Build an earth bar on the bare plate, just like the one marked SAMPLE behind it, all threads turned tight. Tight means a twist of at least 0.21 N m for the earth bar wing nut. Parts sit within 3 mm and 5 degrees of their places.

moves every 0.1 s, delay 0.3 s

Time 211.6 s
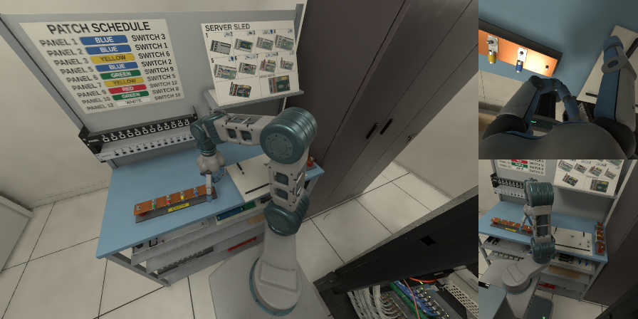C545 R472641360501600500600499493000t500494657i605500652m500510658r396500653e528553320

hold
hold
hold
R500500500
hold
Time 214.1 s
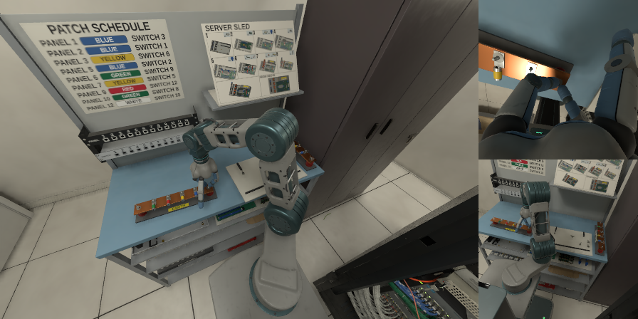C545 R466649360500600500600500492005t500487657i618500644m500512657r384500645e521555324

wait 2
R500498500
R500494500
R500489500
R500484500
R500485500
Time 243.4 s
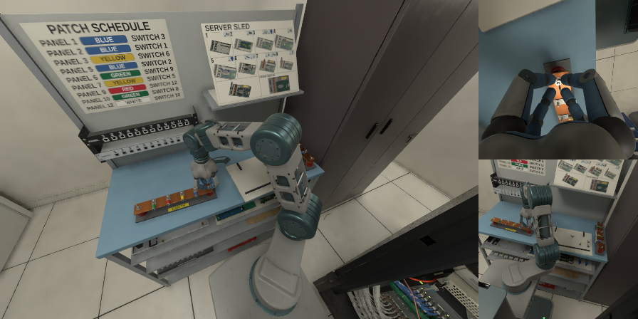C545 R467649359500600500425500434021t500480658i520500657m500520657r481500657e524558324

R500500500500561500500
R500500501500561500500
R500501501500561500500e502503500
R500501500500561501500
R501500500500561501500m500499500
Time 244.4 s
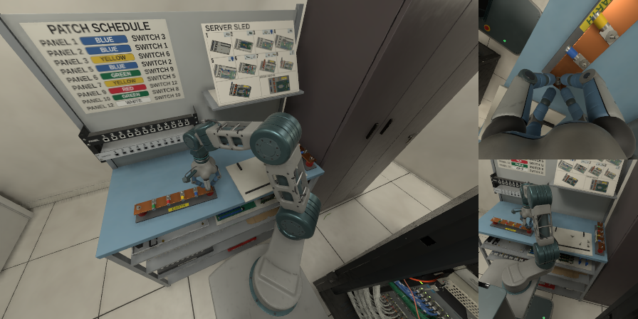C545 R467649359500600500495500600021t500480657i520500657m500520658r481500657e524558324

R500500500500561500500
R500501500500561500500e501502500
R500501500500561500500
R500500500500561500500t500501500m500498499
R500499500500554500500
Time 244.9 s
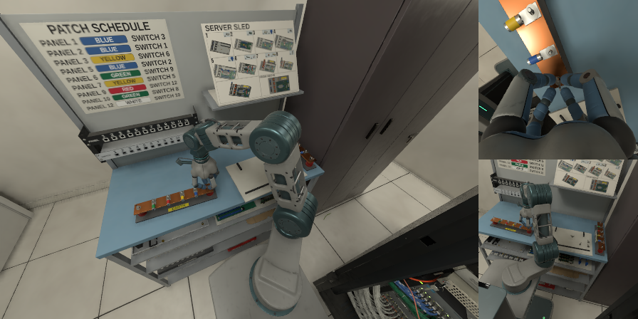C545 R467649359500600500588500548020t500481657i520500657m500520658r481500657e524557324

R500494500500519500500
R500489500500479500500
R500491500500453500500m500499499
R500497500500443500500t500499500m500501500
R500500500500440500500
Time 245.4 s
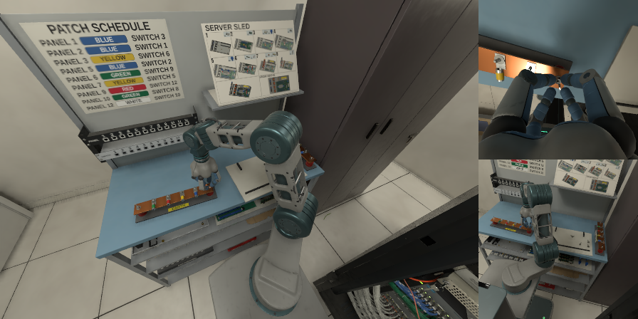C545 R467647359500600500600500490019t500481657i520500657m500519657r481500657e524557324

R500500500500439500500
R500500500500439500500
R500500500500439500500
R500500500500439500500e502504500
R500500500500439500500
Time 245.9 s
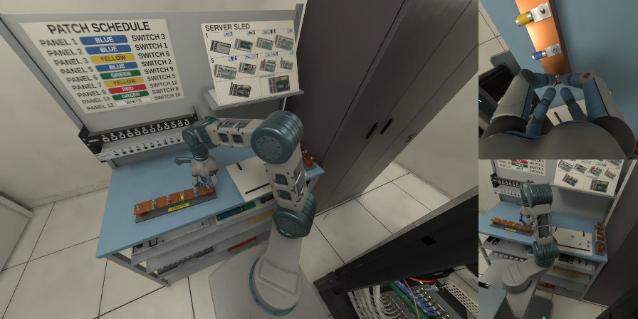C545 R467645359500600500558500582020t500480657i520500657m500519657r481500657e524556324

R501500500500439500500
R499500500500439500500
R499500500500439500500
R500500500500439500500
R500500500500440500500
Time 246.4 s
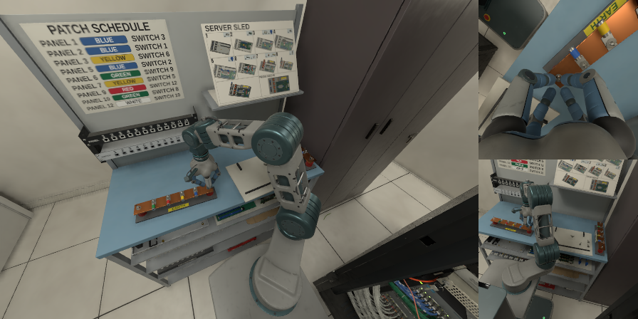C545 R467646359500600500451500587020t500480657i520500657m500519657r481500657e525557324

R500500500500440500500
R501500500500439500500
R500500500500439500500
R500500500500439500500
R500500500500439500500e501503500
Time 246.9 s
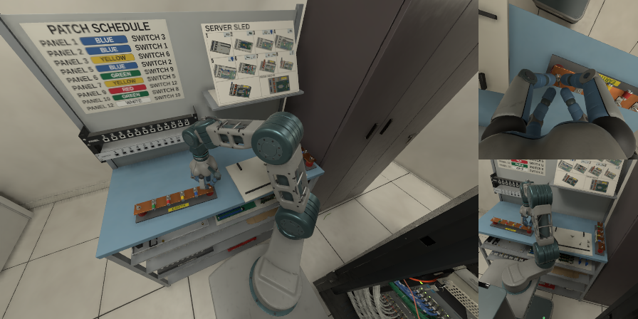C545 R467646359500600500401500483020t500480657i520500657m500519657r481500657e525557324

R500500500500439500500
R500501500501442500500
R500506500501457500500
R500511500500478500500
R500508500500513500500
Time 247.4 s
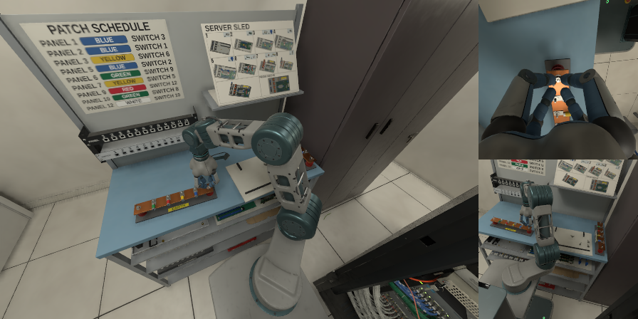C545 R466646360500600500461500408020t500480657i520500657m500519657r481500657e525558324

R500503500500544500500
R500501500500558500500
R500501500500561500500
R500500500500561500500e501503500
R500500500500561500500
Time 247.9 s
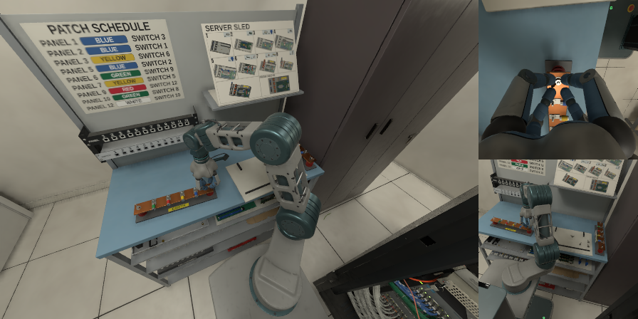C545 R467649360500600500451500413020t500480657i520500657m500519657r480500657e524558324

R501501500500561500500i499500500
R500501500500561500500
R500500500500561500500
R500500500500561500500
R500501500499561500500i498500500
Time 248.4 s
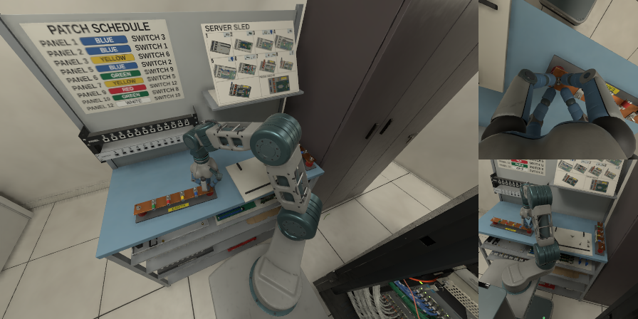C545 R467649359500600500402500518020t500480657i520500657m500519657r480500657e524558324

R500500500500561500500r501500500
R500500501500561500500e501501500
R500501500500561500500
R500501500500561500500
R500500500500561500500
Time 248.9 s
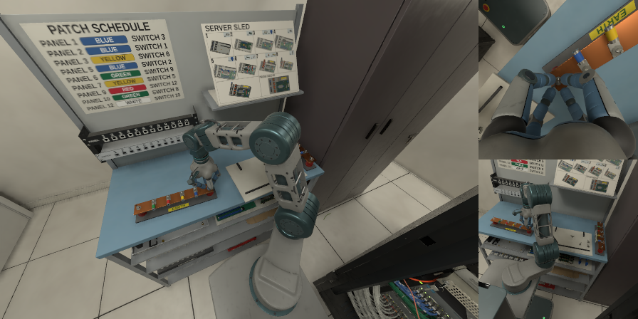C545 R467649360500600500473500596020t500480657i520500658m500519657r480500658e524557324

R500500500500561500500
R501501500500561500500r502500500e502502500
R500501500500561500500
R500500500501561500500
R500501500500561500500
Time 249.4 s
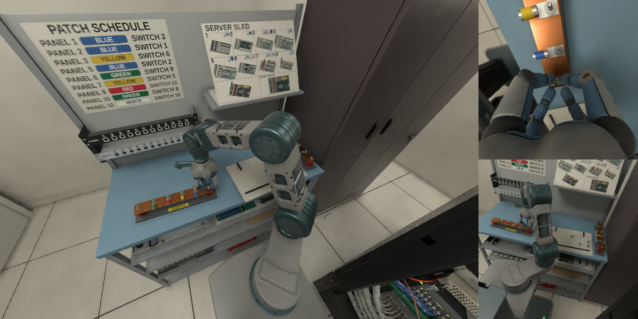C545 R467649359500600500567500574020t500480657i520500658m500519657r480500658e524557324

R500499500500554500500
R500494500500518500500r502500499
R500490500500483500500
R500491500500479500500r501500499
R500496500500491500500i501500500r499500500
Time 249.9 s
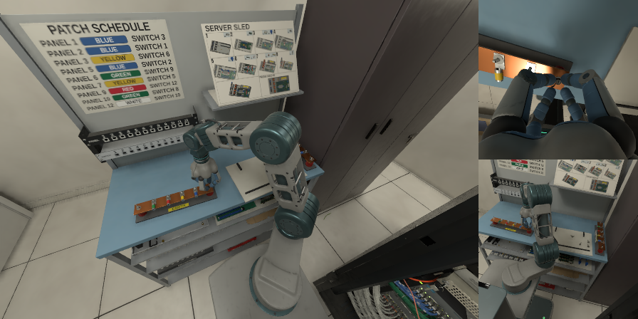C545 R467648359500600500599500485020t500480657i519500658m500519657r481500658e524557324

R500499501500498500500i501500500
R500500500
R500500500500496500500t500505500i495500500m500496500r505500500
R500500500500476500500r505500500
R500500500500453500500i495500500m500496500r505500500
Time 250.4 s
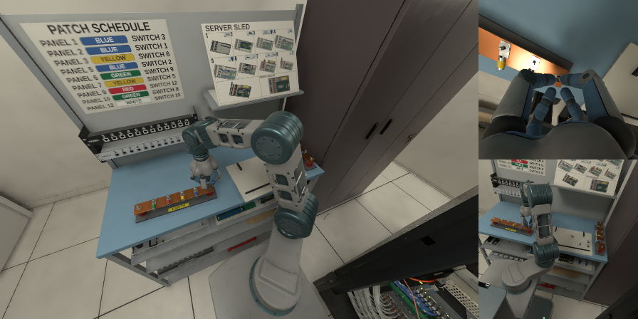C545 R467646360500600500600500504020t500480657i519500658m500519657r481500657e524557324

R500500500500442500500t500505500i495500500m500496500r505500500
R500500500500440500500t500505500i495500500m500496500r505500500
R500500500500440500500t500505500i495500500m500496500r505500500e501503500
R500500500500439500500t500505500i494500500m500495500r505500500
R501500500500439500500t500506499i494500499m500495500r506500499
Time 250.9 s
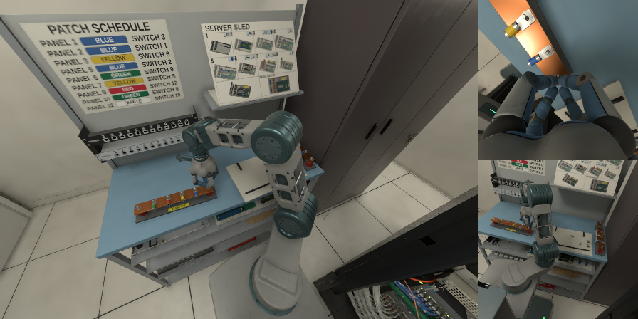C545 R467646359500600500567500574007t500487658i513500658m500514657r488500658e524556324

R500500500500440500500t500506499i494500499m500494500r506500499
R500500500500440500500t500504498i496500498m500495499r504500498
R500500500500440500500t500507497i490500496m500492496r509500496
R500500500500440500500i490500495r510500495
R500500500500439500500
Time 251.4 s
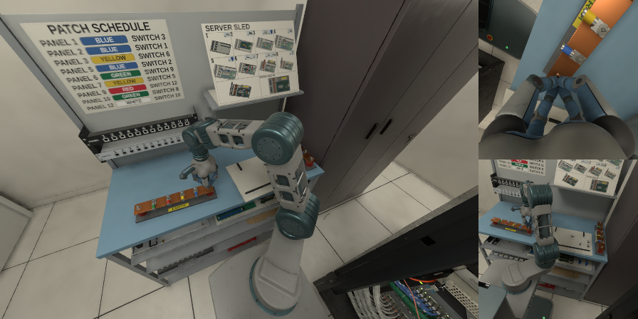C545 R467646359500600500474500597004t500489659i511500660m500512659r489500660e525557323

R500500500500439500500i490500495e500504501
R500500500500440499500i491500495
R501500500500440499500r509500495
R500500500500440500500
R500500500500440500500t500506497r508500496
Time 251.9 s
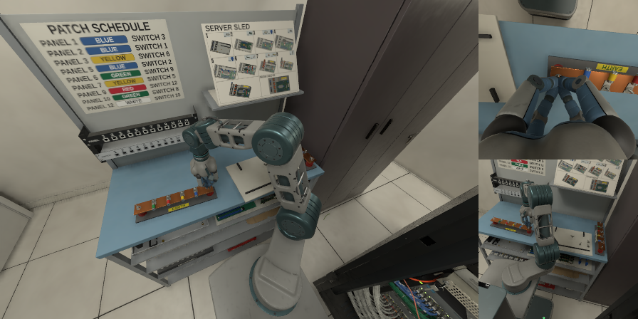C545 R467646360500600500402500519003t500490659i510500659m500511659r490500659e525557323

R500500500500440500500
R499500500500439500500i492500496
R500500500500439500500t500505497
R500499500500440500500
R500500500500444500500m500493496r507500496
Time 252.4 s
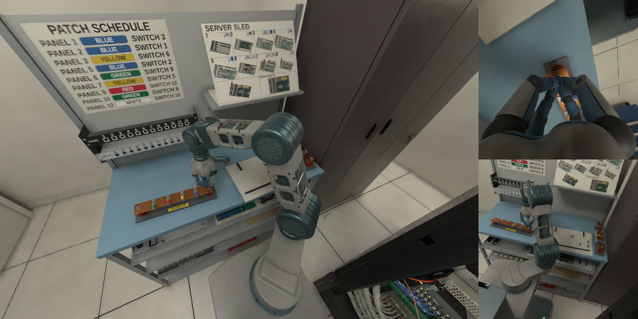C545 R467646360500600500439500421003t500490659i510500659m500511659r489500659e525557324

R500505500500464500500t500505497
R501510500e500505501
R500511500500498500500m500494497
R500509500500504501500
R500507500500523500500t500509495i486500492m500487493r514500492
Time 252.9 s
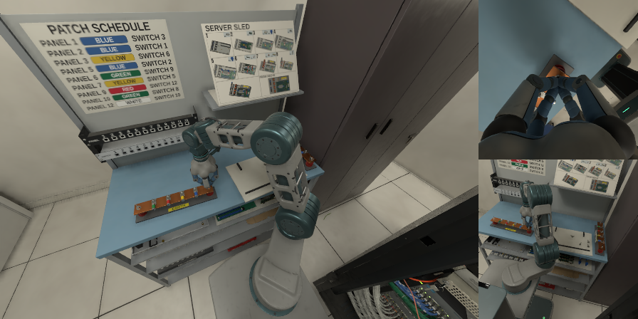C545 R467647360500600500521500402003t500489659i510500659m500511658r489500659e524557324

R500506500500545500500t500514492i478500486m500479487r522500487
R500506500500556500500t500516491i476500485m500477486r524500485
R500506500500558500500
R499506500499558500500
R499506500499558500500
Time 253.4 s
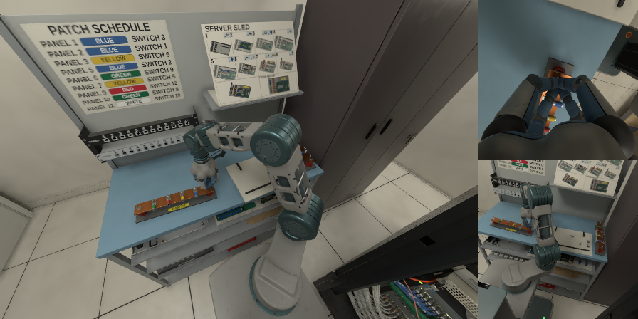C545 R467649360500600500479500402001t500491657i508500658m500510658r491500658e524559324

R499506500499558500500t500516492
R499506501500559500500i476500486r524500486e499505501
R499506501500559500500t500517491
R500506501500558500500i476500485
R500506501499558500500
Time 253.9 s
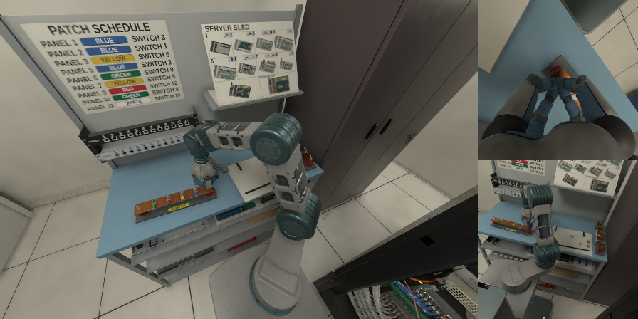C545 R467649360500600500405500469000t500491658i508500658m500510657r491500658e524558324

R500506501499559500500r524500485
R500506501500559500500
R500506501500559500500
R501506502500559500500
R501506502500559500500
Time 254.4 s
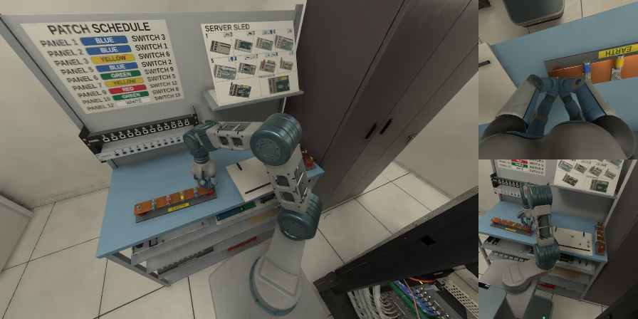C545 R466649360500600500433500575000t500491658i508500658m500510657r491500658e524558324

R501506502500559500500
R501506502500556500500m500477486
R501506501499537500500e500505502
Re501503501
R501506501500505500500
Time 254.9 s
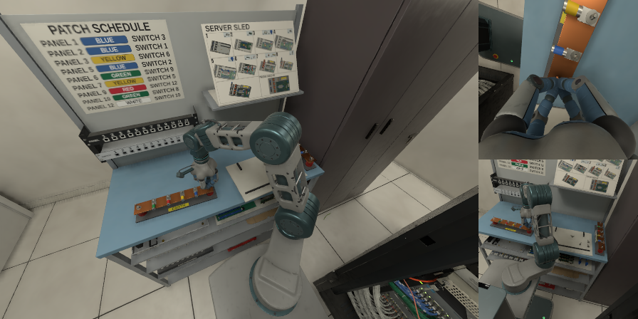C545 R466649360500600500520500598000t500491658i508500658m500510658r491500658e524557324

R501506501500503499500
hold
Ri477500485m500478486r523500485
R501501501500501500500t500510494i485500490m500485491r515500490
R501495501500499500500t500497497i501500496m500500497r499500496
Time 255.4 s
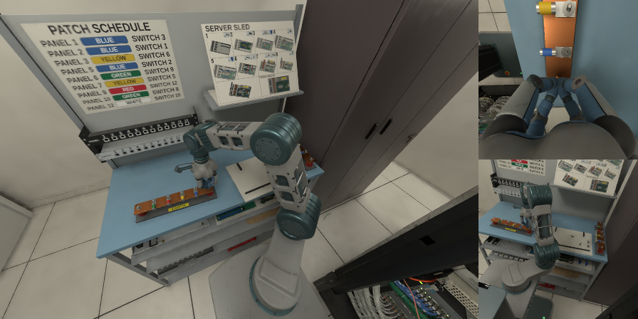C545 R466649360500600500540500592001t500491658i508500658m500510658r491500658e524558324

R501487501500499500500t500487500i513500499m500510500r488500499
R503480502t500488500i513500500m500511500r488500500
R513482508r490500501
R527488517
R544494528500501499500
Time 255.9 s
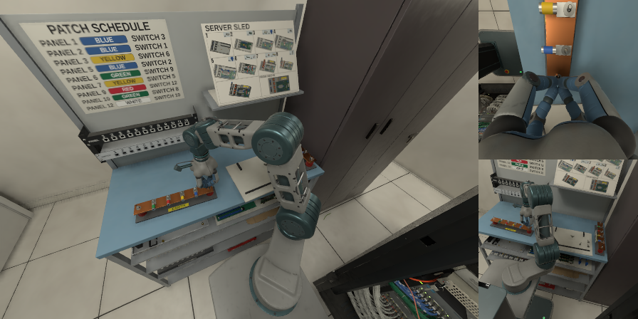C545 R467645360500600500538500593012t500484657i514500656m500514657r486500657e525557324

R555498535500502499500m500501500
R560500538500503500500
R561500538500504500500
R560500538500505500500
R560500538500506499500e520507511
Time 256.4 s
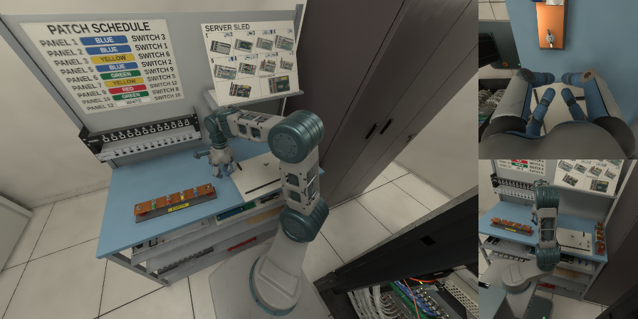C545 R487640373500600500540500592025t500478658i522500658m500522657r478500658e535555323

R560500538500506499500
R561500538500505500500
R559501538501504500500
R556503536
R541509526
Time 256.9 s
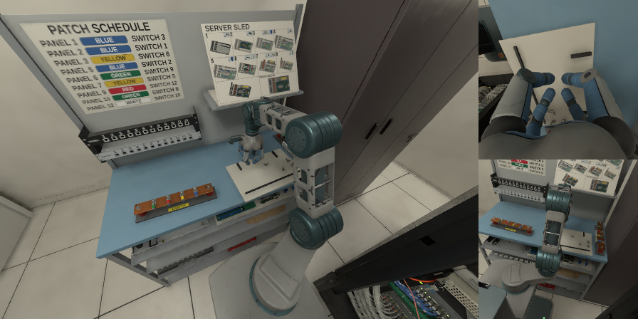C545 R519640393500600499548501588025t500478658i522500658m500522657r478500658e546558328

R523515515
R508511506
R501504501
hold
hold
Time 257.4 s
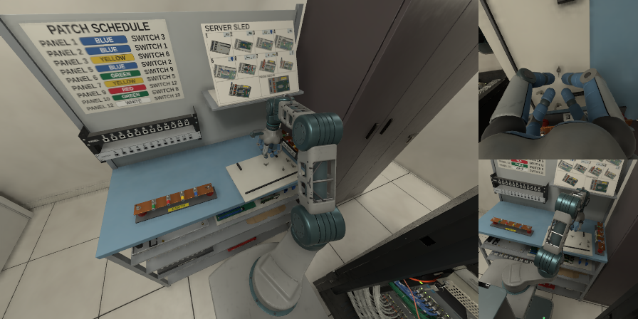C545 R541645407500600499551501586025t500478658i522500658m500522657r478500658e553562337

R500500500500501500500
R500500500
hold
hold
R499513500500501500500
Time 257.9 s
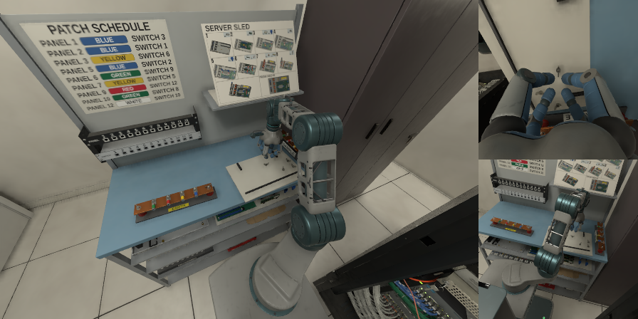C545 R541645407500600500551500586025t500478658i522500658m500522657r478500658e553562338

R499526500
R500531500500501500500
R500528500e501509506
R500522500
R500516500
R500512500
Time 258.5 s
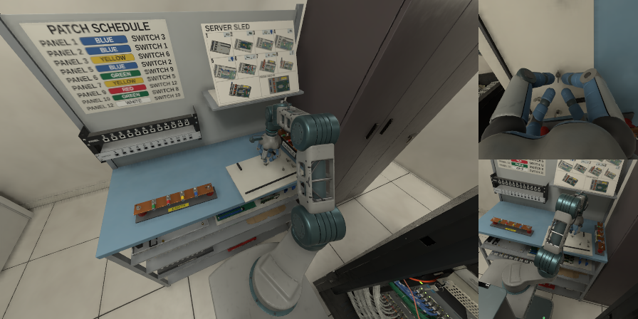C545 R541654407500600500552500585025t500478658i522500658m500522657r478500658e553564340

R500509500
R501506499
R500503500
R500501500
hold
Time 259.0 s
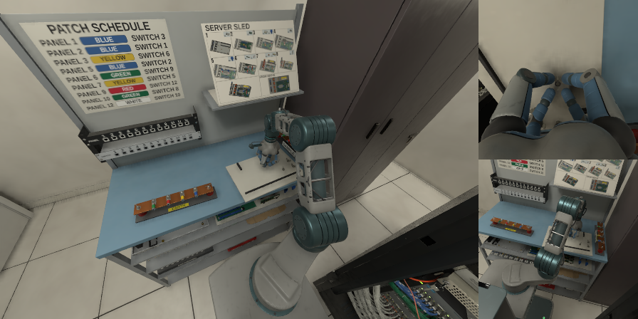C545 R541662407500600500553500585025t500478658i522500658m500522657r478500658e553567342

hold
hold
Rt500505500i494500500m500495500r506500500
hold
Rt500505500m500495500
Rt500506500i494500500m500495500r506500500
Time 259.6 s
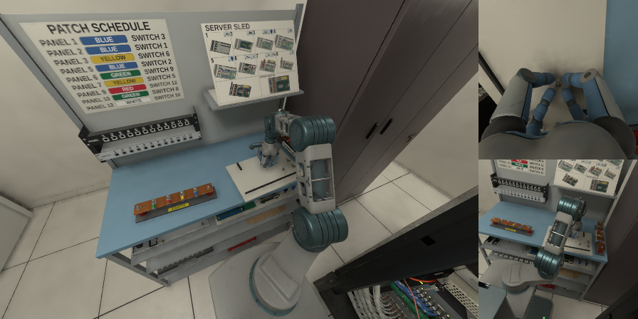C545 R541663407500600500553500585025t500478658i522500658m500522657r478500658e553567342

Rt500505500i494500500m500495500r506500500
Rt500506500i494500500m500495500r506500500
Rt500501500i499500500m500497500r501500500
Rt500504497i494500496m500495497r506500496
Rt500504497i493500495m500494496r507500495
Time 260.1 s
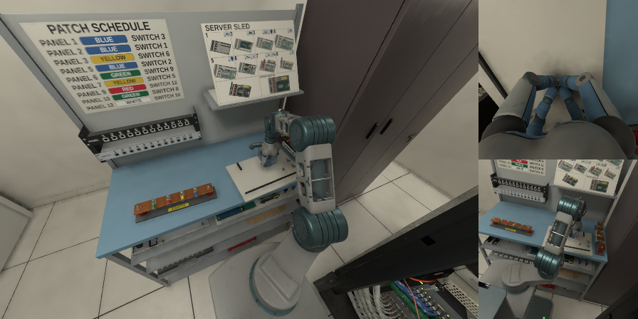C545 R541663407500600500553500585010t500486658i514500659m500515658r486500659e553567343

Rr507500496
Ri494500497m500495497
hold
hold
R500497500
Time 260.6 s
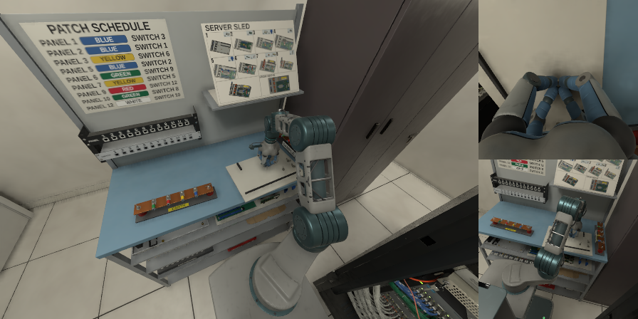C545 R541663407500600500553500585008t500487657i513500657m500514657r487500658e553567343

R500492500
R499478500
R497465499500497500500
R486457493500478500500
R471457486500458500500
R457468479500448499500
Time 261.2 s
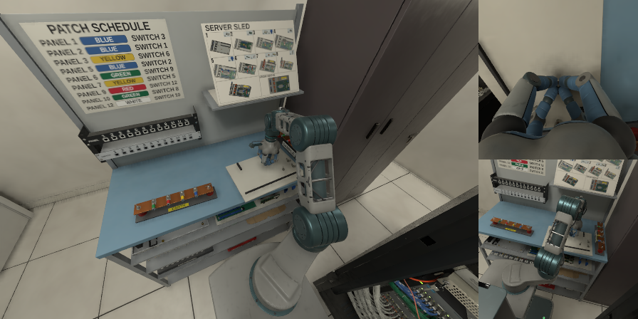C545 R541659407500600500553500585008t500487657i513500658m500514657r487500658e553566341

R448482475499446499500
R444493473499445500500e484497489
R444499472499444500500e484499491
R445500471500443500500e481498492
R443500472500443500500e479499494
